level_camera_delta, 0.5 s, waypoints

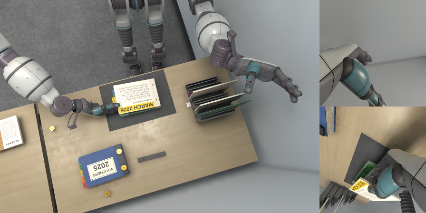R -204 1109 215, 98 -1 20, 1 100 2, 1, tips 21 46 153, 28 67 155, 6 68 154. L 339 665 174, -7 -56 -83, -100 -2 10, 119, tips 21 14 152, 30 -130 154, 6 -130 154. Base. Camera 1189, 1 98 19, 100 -1 0

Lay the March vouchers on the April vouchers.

R500511500500500500499t504524491i500483493m501492497 L500499499501500499500t500500500 B501499500
